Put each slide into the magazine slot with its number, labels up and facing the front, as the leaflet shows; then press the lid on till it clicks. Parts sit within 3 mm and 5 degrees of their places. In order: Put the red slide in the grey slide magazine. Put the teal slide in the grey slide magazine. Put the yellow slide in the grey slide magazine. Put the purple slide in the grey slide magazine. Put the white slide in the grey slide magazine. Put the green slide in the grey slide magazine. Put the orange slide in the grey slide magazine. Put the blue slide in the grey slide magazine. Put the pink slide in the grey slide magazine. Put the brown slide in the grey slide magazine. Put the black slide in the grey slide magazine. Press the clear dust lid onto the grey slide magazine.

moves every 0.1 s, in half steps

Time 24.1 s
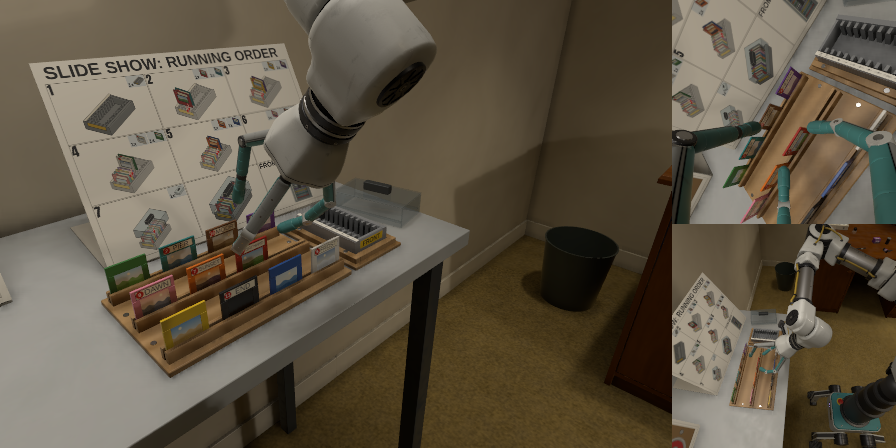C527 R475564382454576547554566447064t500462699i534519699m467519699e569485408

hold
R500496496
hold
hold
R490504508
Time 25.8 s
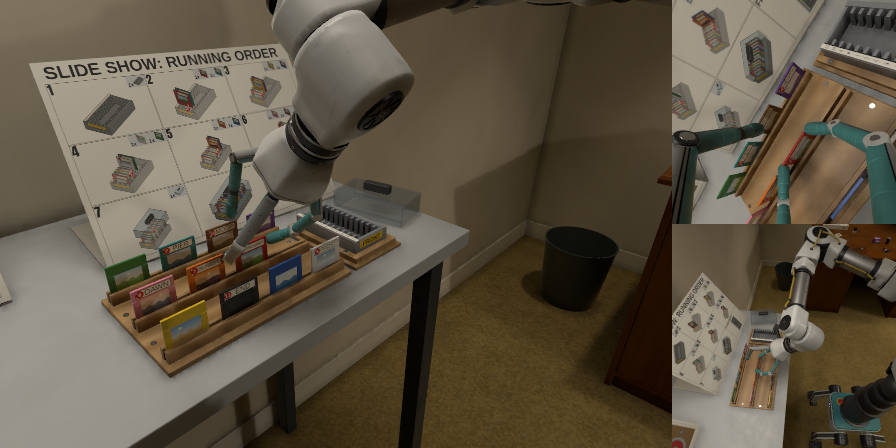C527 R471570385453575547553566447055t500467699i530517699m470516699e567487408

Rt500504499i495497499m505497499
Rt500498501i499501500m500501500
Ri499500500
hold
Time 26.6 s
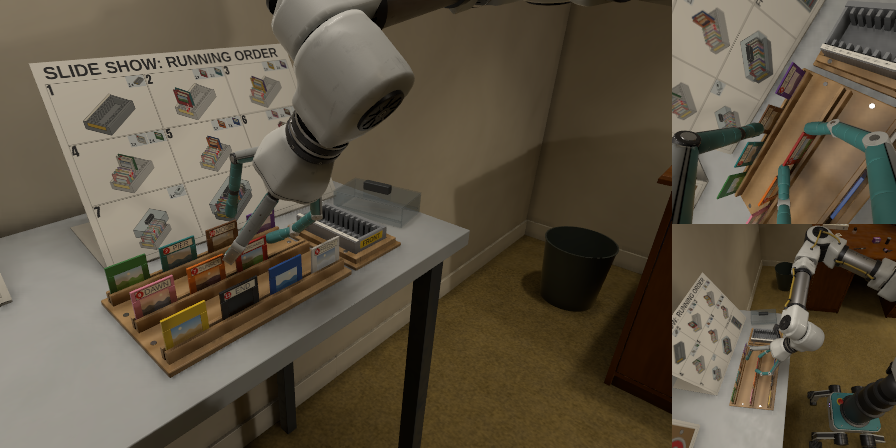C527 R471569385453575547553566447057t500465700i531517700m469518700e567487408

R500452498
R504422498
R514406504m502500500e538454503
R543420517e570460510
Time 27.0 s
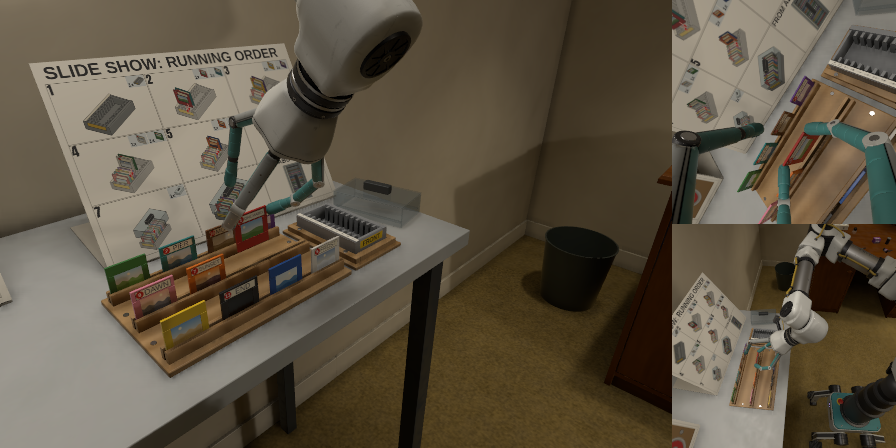C527 R473556385453575547553566447057t500465700i530517700m469518700e570482408

R575448532i498500500m503499500
R599476543
R607488548i497499500
R608494548502500500500i497499499e644514513
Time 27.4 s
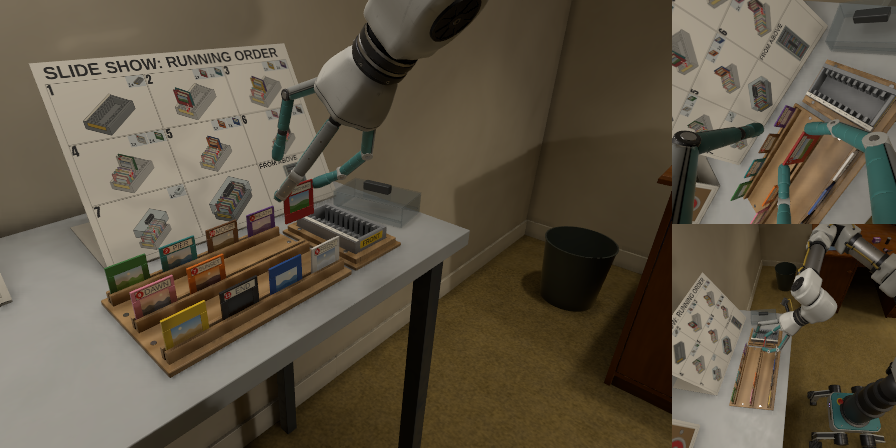C527 R489552393453575546553566447057t500465700i530518700m470517700e590480412

R609496546
R605498543502500500500i497499499m503499499
R595502539
R571520528
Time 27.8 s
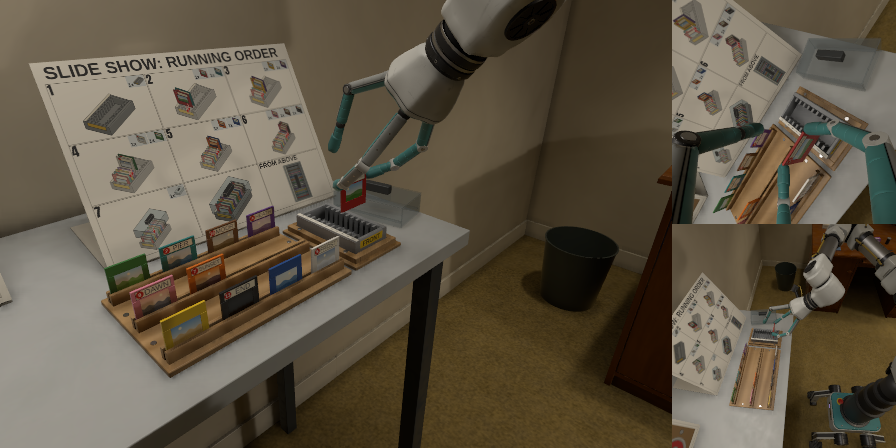C527 R507552401452574547553567448056t500465700i530517699m470517700e615484411

R543538517
R518548507500500500500e530524497
R504546500i496500500e512518500
R502530496e506508500
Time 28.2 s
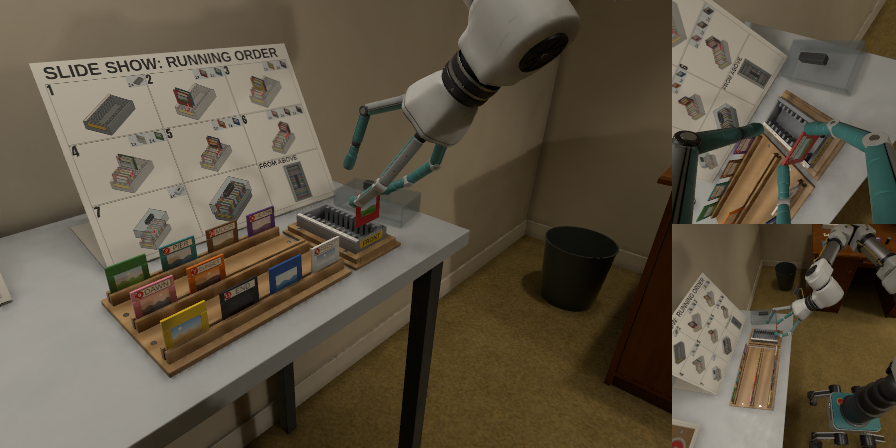C527 R511560403452574547553567447056t500465700i530517700m470517700e622489411

Re504508500
Rm503500499
hold
hold
Ri496499499
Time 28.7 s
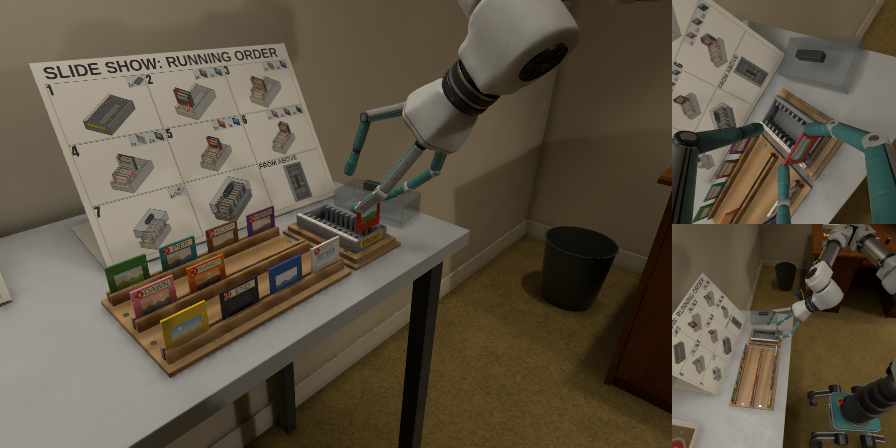C527 R511561403452574547553567447056t500465700i530518700m470517699e622489411

R498500498
R498504498502500500500
R498510498i497499499m504500500
R500512496
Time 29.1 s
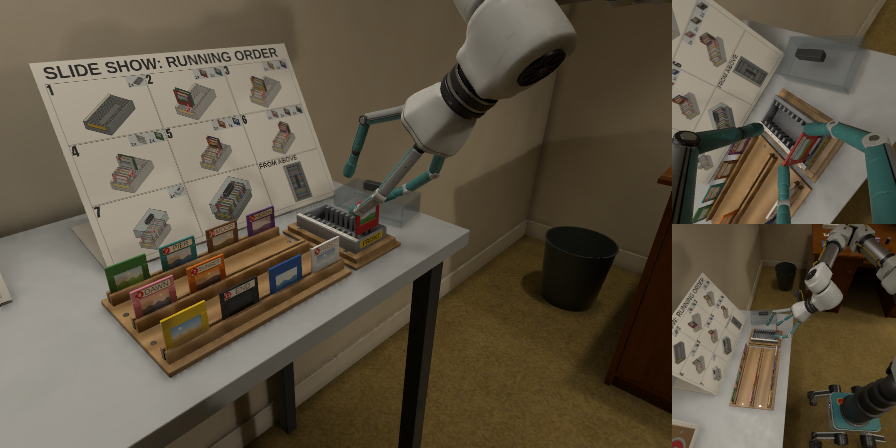C527 R511563403452574547553567448056t500465700i530517699m470518699e621489411

R500516496
R500520496
R498524498
R498524498m504499500
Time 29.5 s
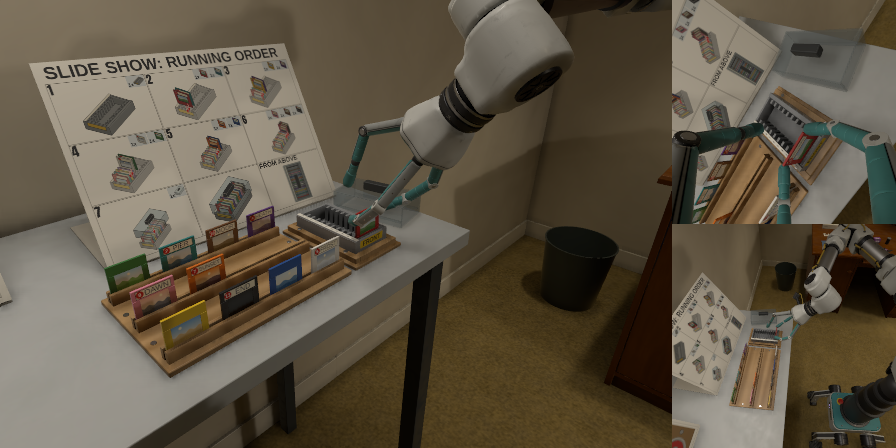C527 R511566403452574548553567448056t500465700i530517699m470518699e620491411

R500520498
Ri497500500m505499500
hold
hold
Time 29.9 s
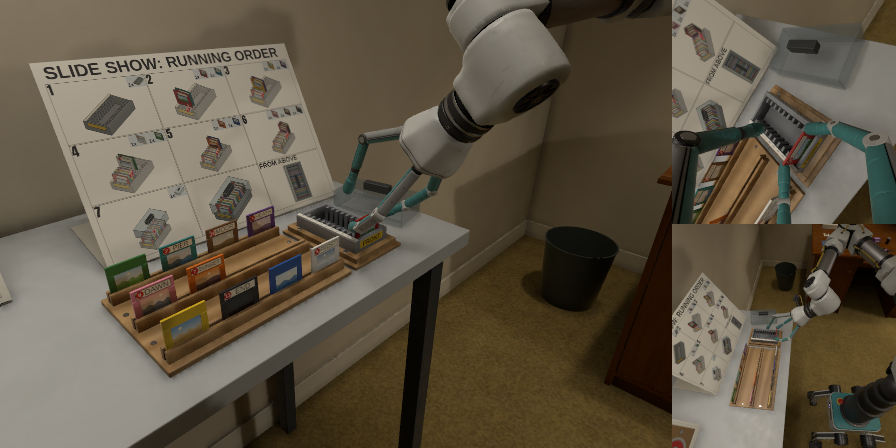C527 R511569403452574548553567448056t500465700i530517700m471517700e620492412

Rm504499499
Ri496499500
hold
Rt500498500i498500500m501501499
Rt500496500i499501499m499502499
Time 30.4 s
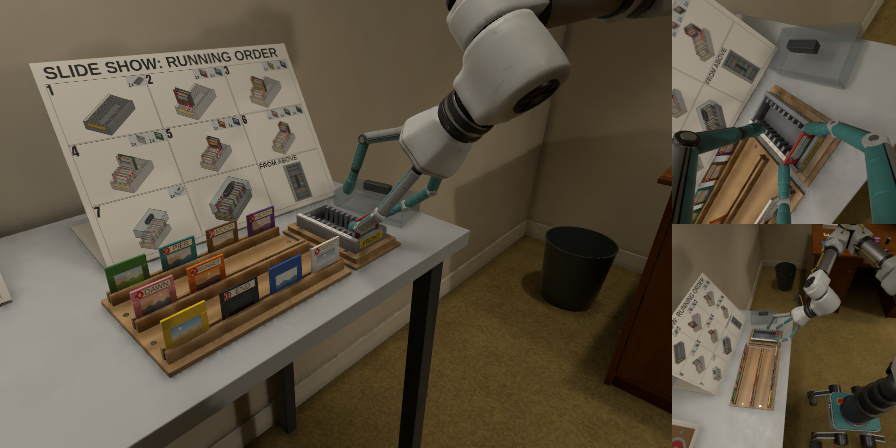C527 R511569403452574548553567448057t500465700i531517700m470517700e620492412

Ri500502499m499502499
Rm499502499
Ri501501500m499501500
Ri502500500m498500500
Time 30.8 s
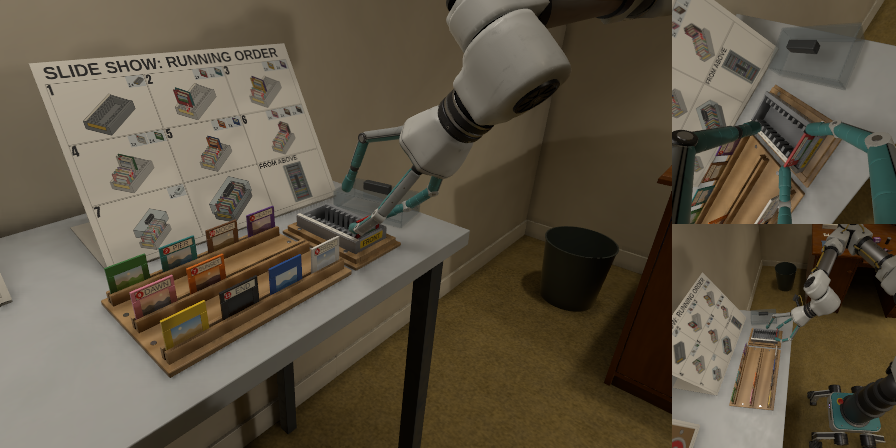C527 R511569403452574548553567448062t500462700i531519699m469520699e620492412

Rm498500501
hold
hold
R498476496
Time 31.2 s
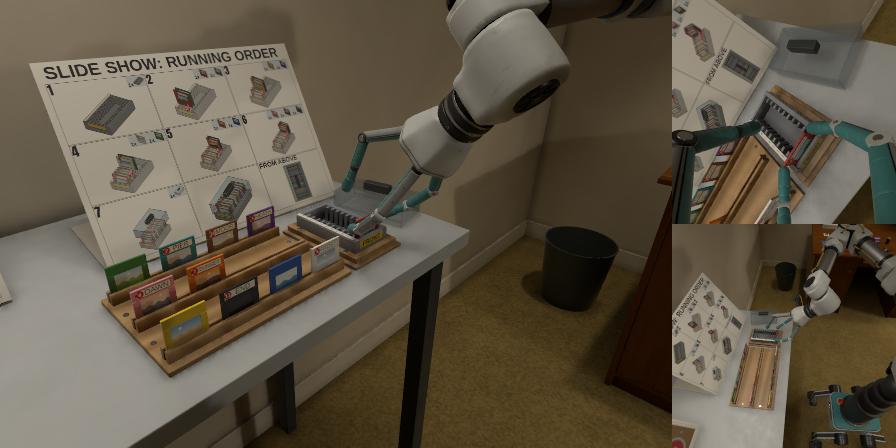C527 R511569403452574548553567448064t500462700i533519699m467520699e620492412

R494454496
R468442485
R441448474e432464508
R409466461e386462512
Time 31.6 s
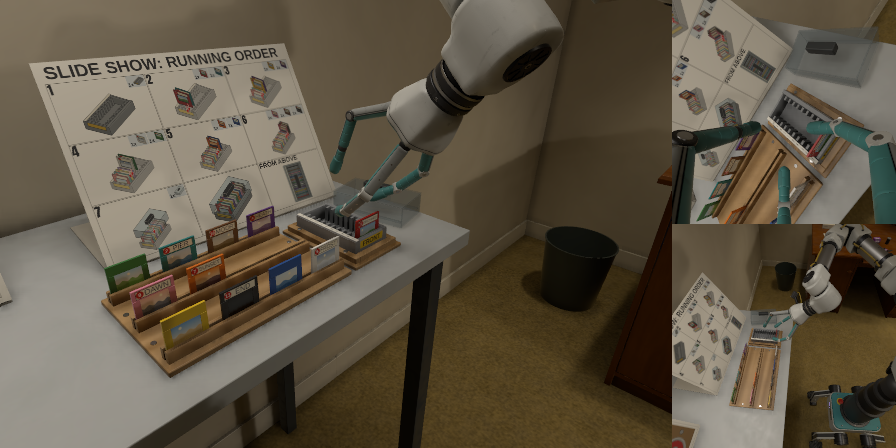C527 R507561402452574547553567448064t500462700i533519699m467520699e615488412

R391482454
R386494450
R384498450
R386498450e372494484
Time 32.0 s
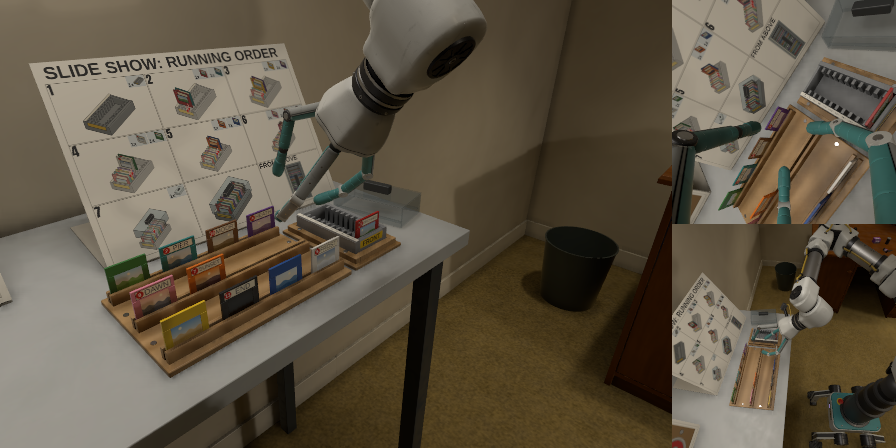C527 R484559393453574548553567448064t500462700i533519699m467520699e589484412

R386498450e377492476
R386498450
R386502450
R388500452
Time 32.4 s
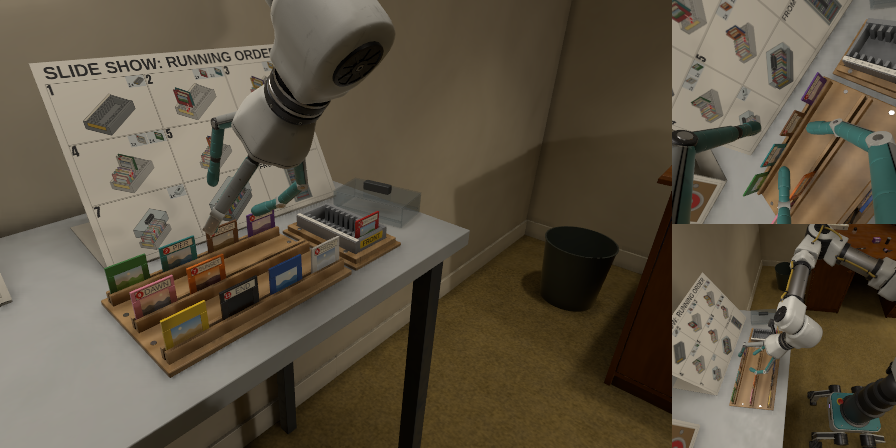C527 R464560385453574548553567448064t500462700i533519699m467520699e566483407

R397504457
R423516473e435516472
R450526490e464514485
R478522501e490512498
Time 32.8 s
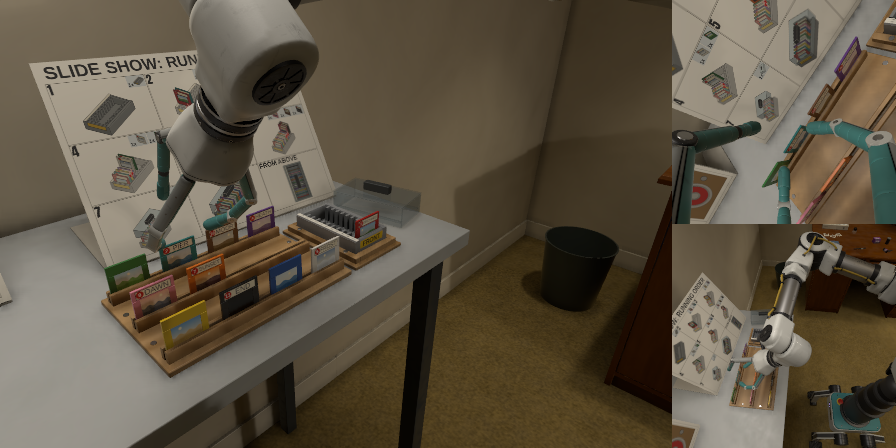C527 R451563381453574548553567448064t500462700i533519699m467520699e552486401

hold
hold
R500498498500500500500
hold
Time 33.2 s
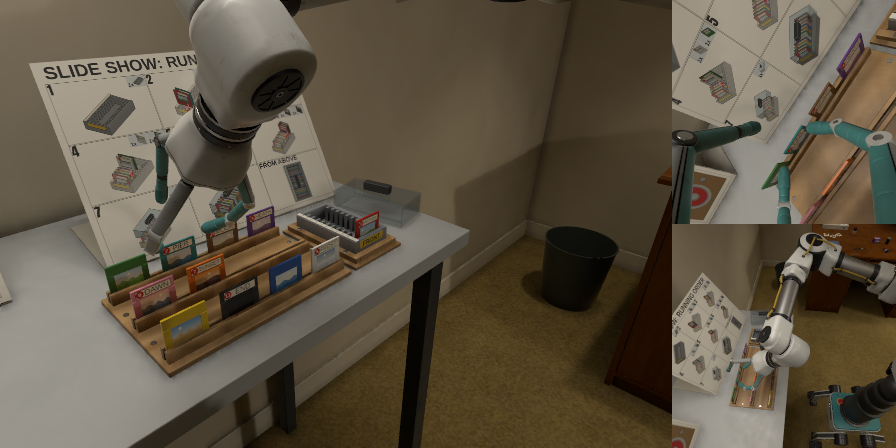C527 R450564382453574547553567448064t500462700i533519699m467520699e552486401

hold
R490504508
R479512517
R477518519
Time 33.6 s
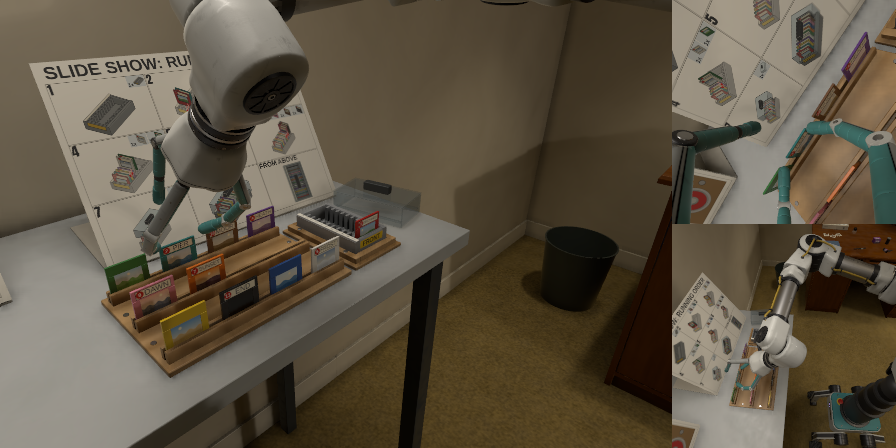C527 R448565384453574547553567448064t500462700i533519699m467520699e551487401

R484520513
R492520506
R498520500
R500514498
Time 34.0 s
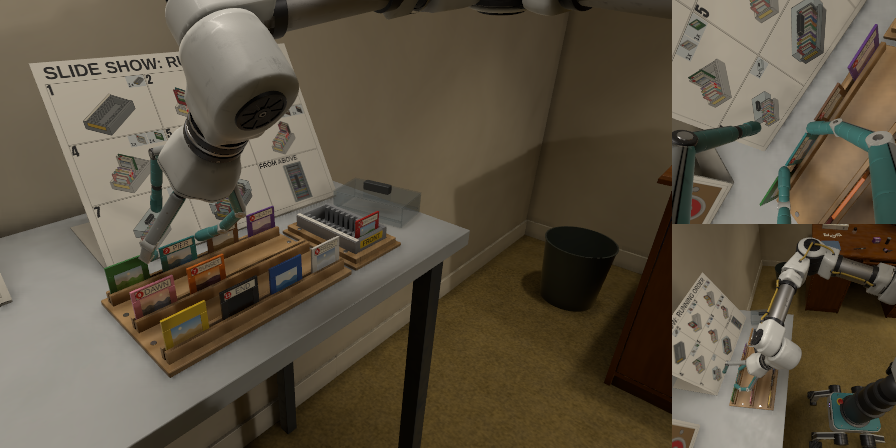C527 R447569385453574547553567448064t500462700i533519699m467520699e550490401

hold
hold
Rt500503500i498499500m502498500
Rt500503500i497498500m503498500
Rt500508499i492495499m509495499
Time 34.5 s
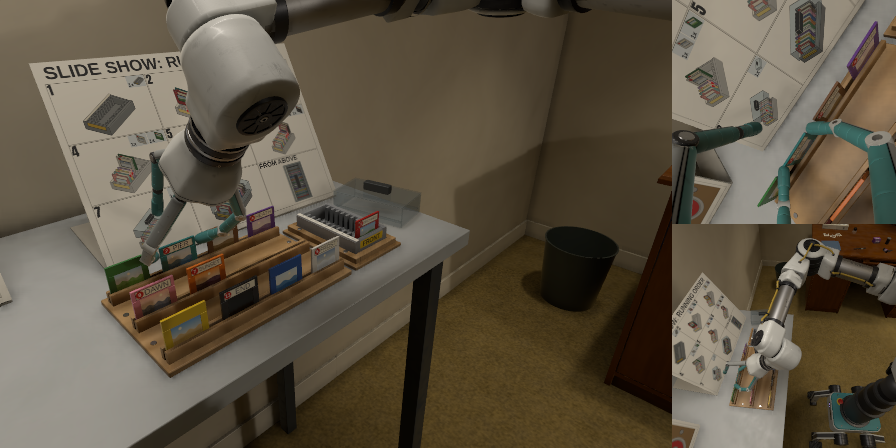C527 R447570385453574547553567448060t500464700i531518699m468518700e550491401

Rt500501500i500499500m501500500
Rt500504499i495497499m505497499
Rt500498500i500501500m500501500
Rm501500500
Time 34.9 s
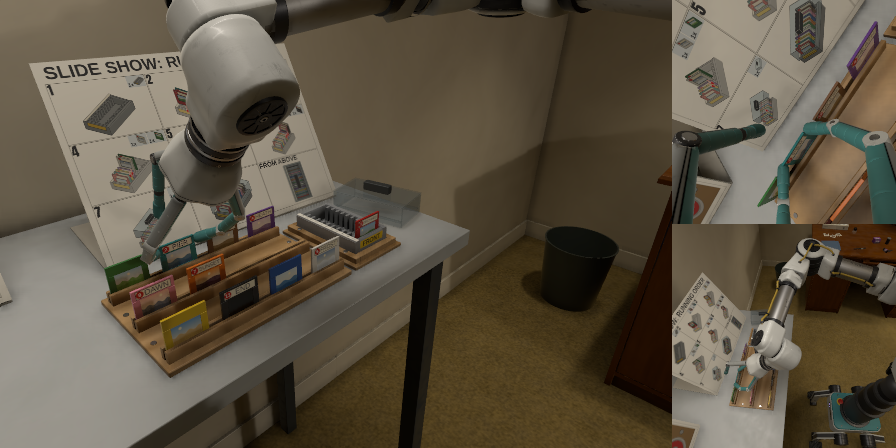C527 R447570385453574547553567448054t500468699i530516699m470517699e550491401

Rm501501500
Ri499501501
Ri498501501
R500494496
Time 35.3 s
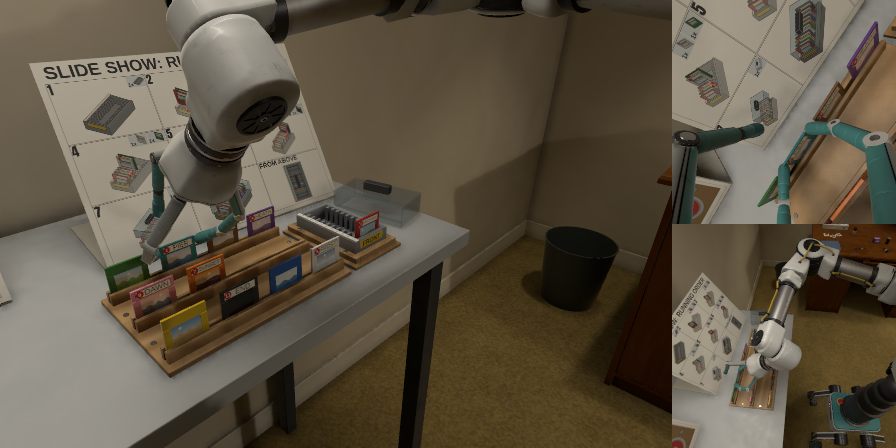C527 R447570385453574547553567448057t500466699i531518700m470518699e550491401

R500472496
R502446498m502500500
R510414502i498499499e522456505
R528402507e542448513
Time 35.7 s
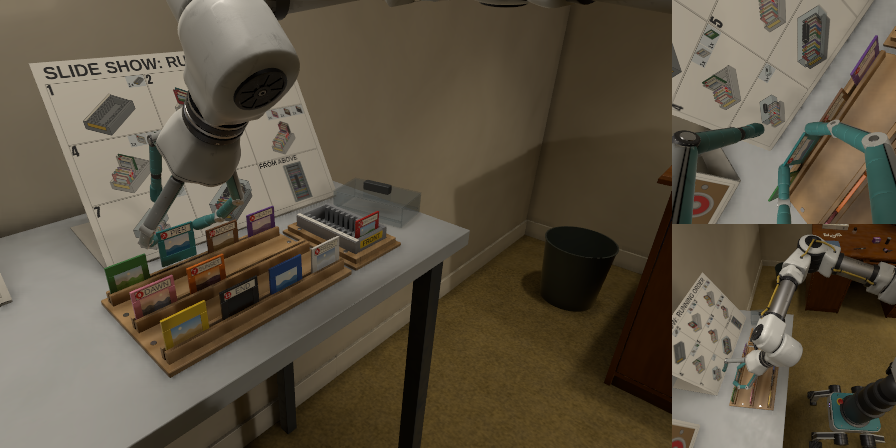C527 R447562385453574547553567448057t500466699i530518700m470518700e552487401

R561422518i497499499m502499500e569456526
R597456529
R619484538
R627494540500500500500i498499499
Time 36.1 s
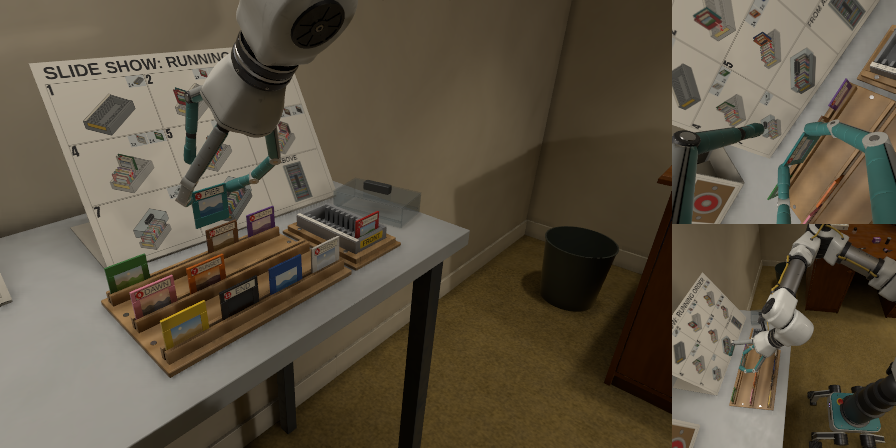C527 R461552390452574547553567448056t500466699i530518700m469517700e567481407

R627496540m503499499e633506536
R627496540502500500500e639508529
R627498538i497499500e643508519
R625498538m503500500e650516511
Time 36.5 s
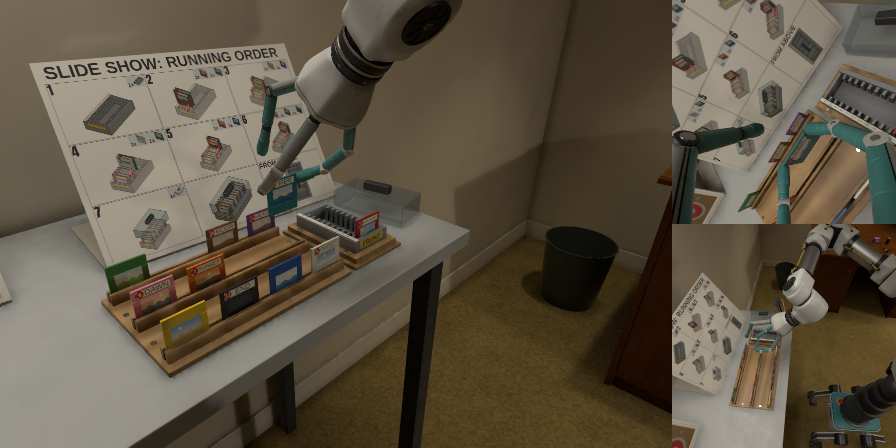C527 R484552398452573548552568449056t500466699i530517699m470517699e591482412

R625498538502500500500e654524501
R617500536e652528491
R593516527
R564534514
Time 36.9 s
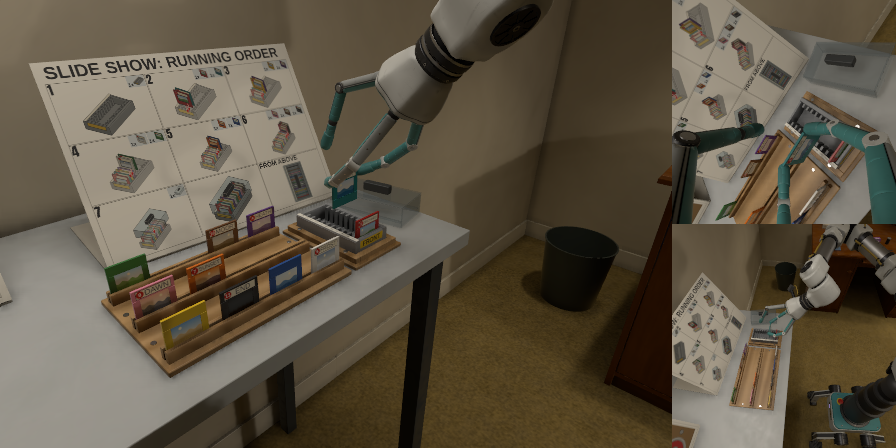C527 R505553405451573548552569449056t500466699i530517699m470517700e617486411

R534548503i497500500
R514550496m504499499
R504534494
hold
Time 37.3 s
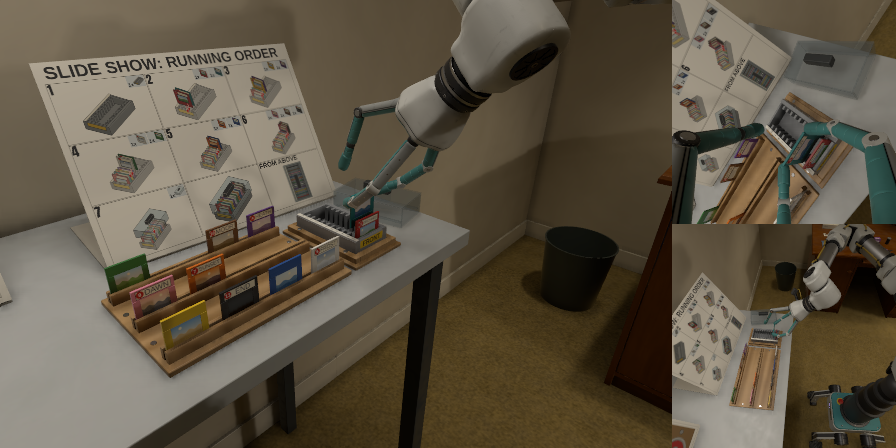C527 R509561405451573548552568449056t500466699i530517700m470517699e621490411

R500502496
hold
hold
R500502496i496499499
R500506496500502500500
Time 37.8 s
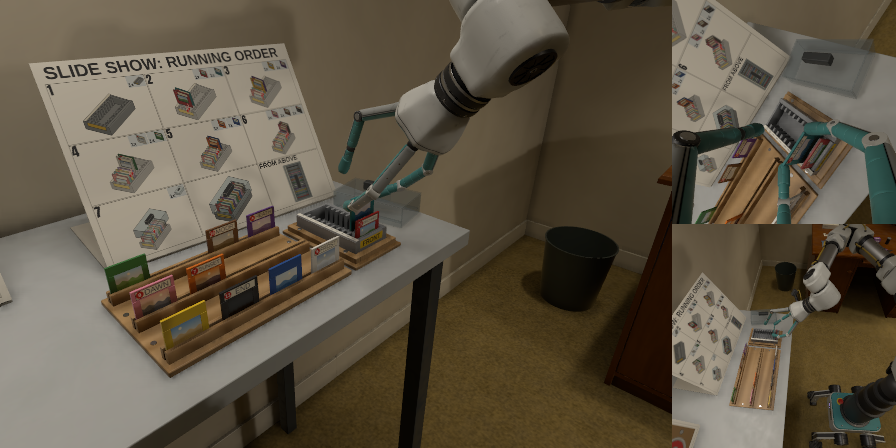C527 R509562405452573548552568449056t500466699i530517700m470517699e620491411

R500512496
R498514498
R498518498
R500520498i496500499
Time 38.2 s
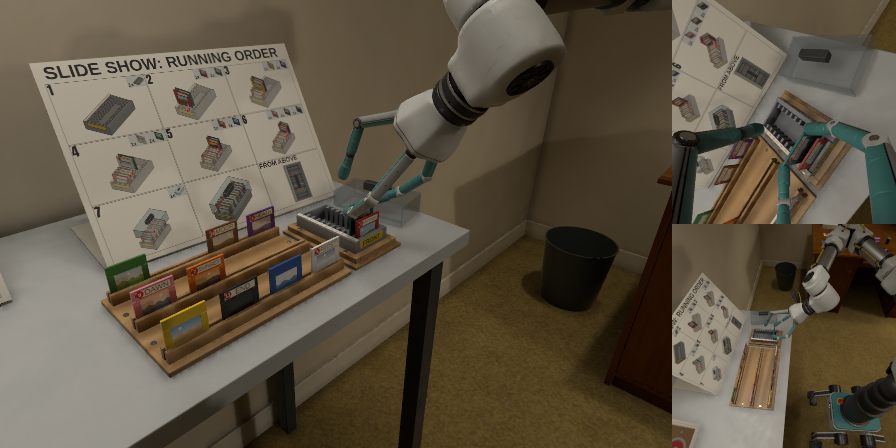C527 R509564405452573549552568449056t500466699i530517700m470517699e619492412

R500524498
R500522498m504500500e502504500
R500516496
hold
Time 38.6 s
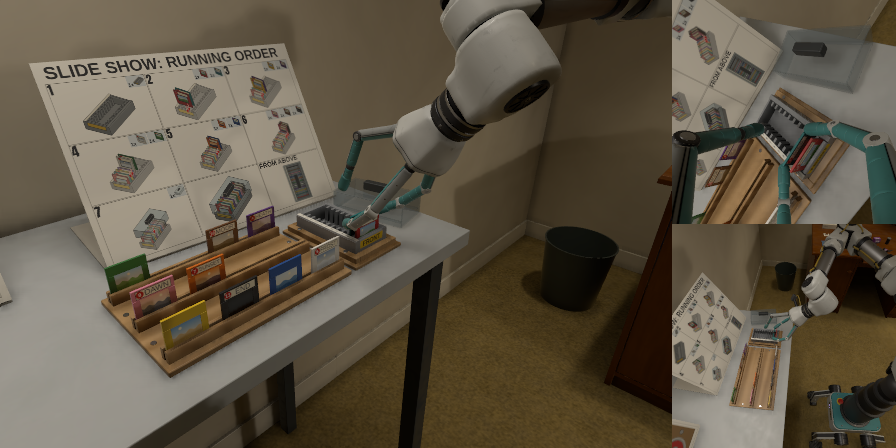C527 R509568405452573549552568448056t500466699i530517699m470517700e618493412

hold
R500498498i496499500
hold
Rt500497500i498501500m501500499
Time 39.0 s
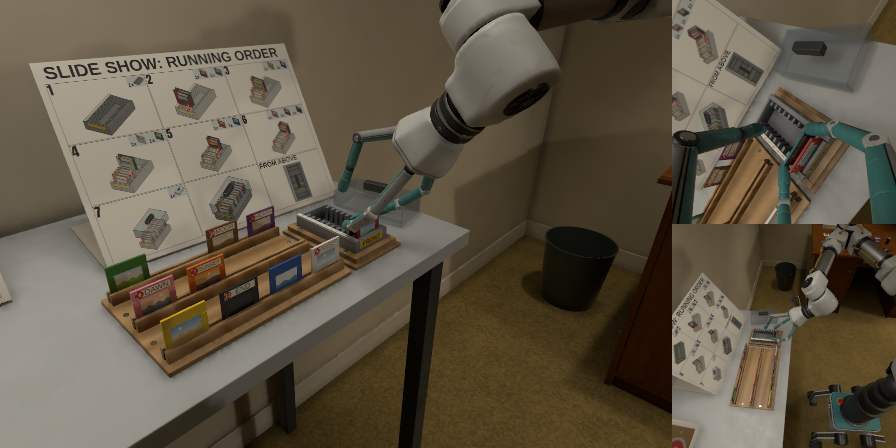C527 R509569405452573549552568449056t500466699i530517700m470518700e618493412

Rt500496500i500502499m500501499
Rm499502499
Ri501501500
Ri501501500m499501500
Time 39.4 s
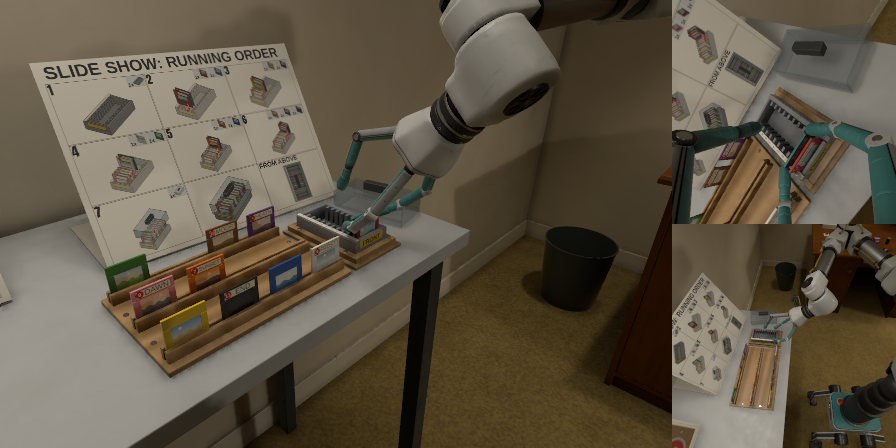C527 R509569405452573549552568449061t500462699i531519699m469519699e618493412

Ri502500500
Ri502500500m498500500
hold
hold
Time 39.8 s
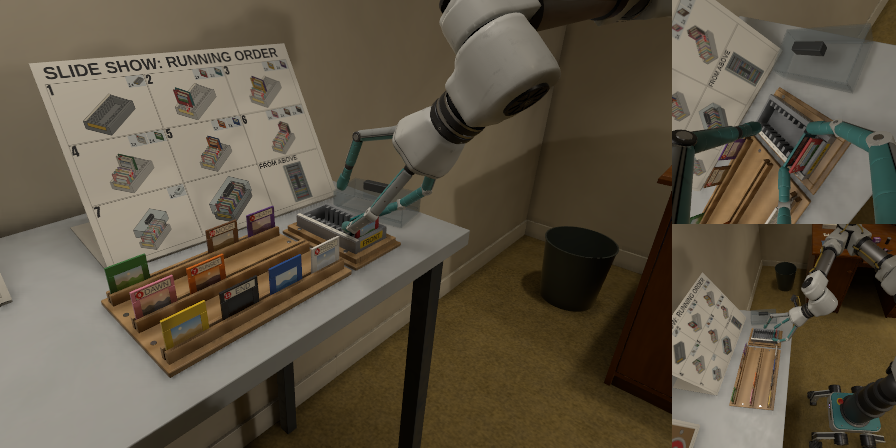C527 R509569405452573549552568449063t500462699i533519699m467519699e618493412

hold
R500474496
R496452494502496498500
R485440479509478482500
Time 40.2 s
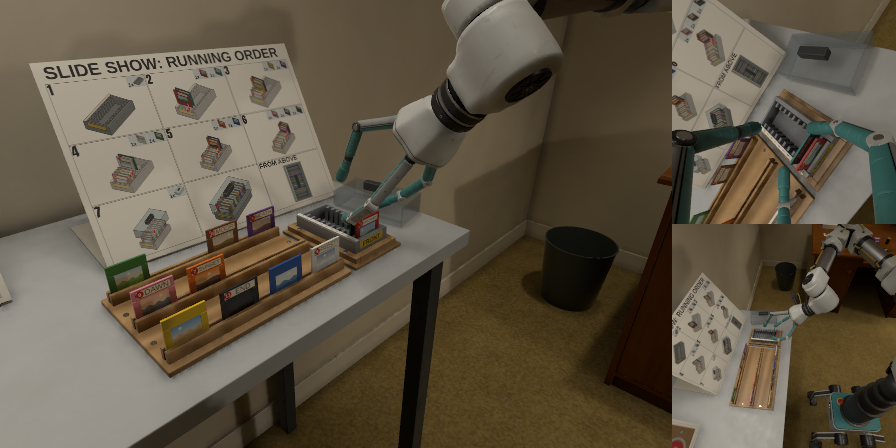C527 R509566405452573549552568449063t500462699i533519699m467519699e619491412

R471446461515458464500
R458464449520442451500e430448504
R452480440522432445500e412446501
R450492438520426445500e410452497
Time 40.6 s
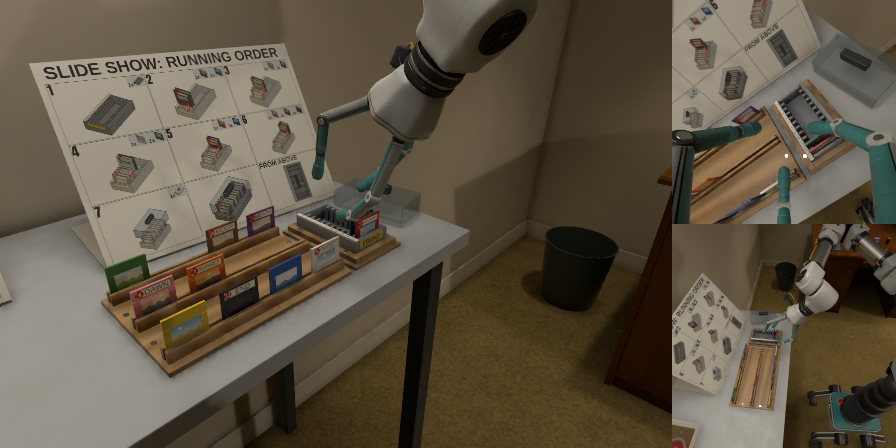C527 R502559396459581541583552481063t500462699i533519699m467519699e607483412

R450494436520422447500e410460493
R450498436516420448500e412466489
R452498436514418450500
R450498438512416452500
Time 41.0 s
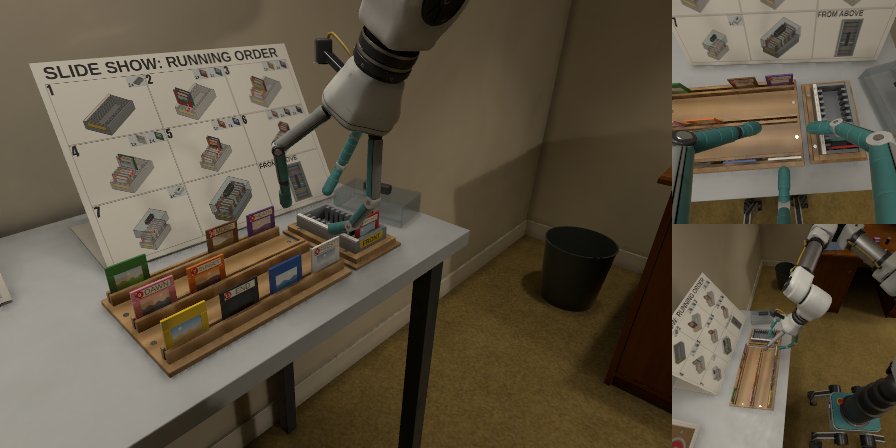C527 R495560386467588533594526523063t500462699i533519699m467519699e590476410

R450496438510414454500
R450496438507412458500
R450498438505412460500
R450498438503410464500e425498478
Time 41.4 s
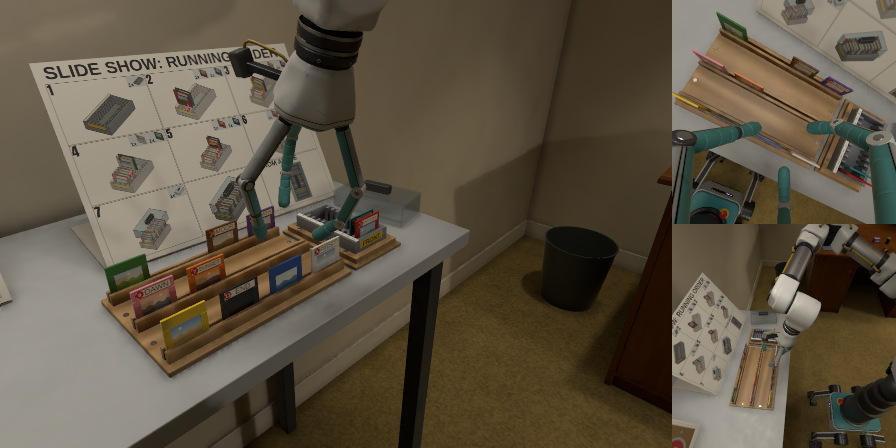C527 R486560374479595522568499574063t500462699i533519699m467519699e575473407

R450498438501410466500
R452498438497408468500
R452500438495408470500
R450500438493406472500
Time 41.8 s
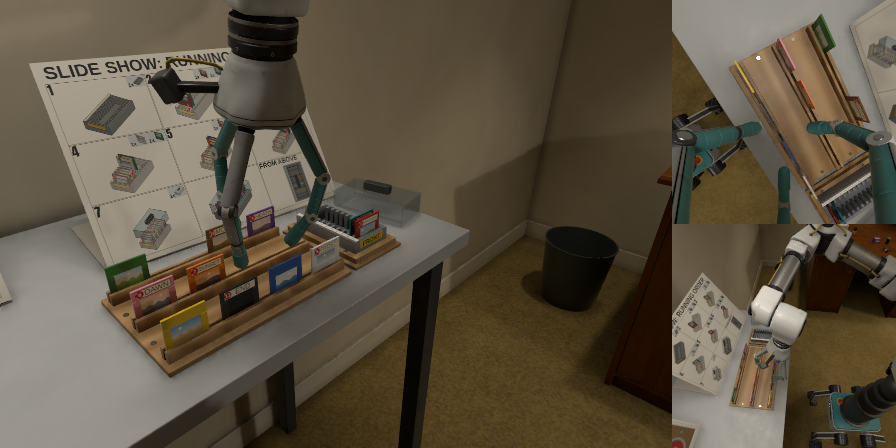C527 R478560363489599511517491598063t500462699i533519699m467519699e561475403

R450500438491406476500
R450498436487406478500
R452500438485406479500
R450504438483408483500
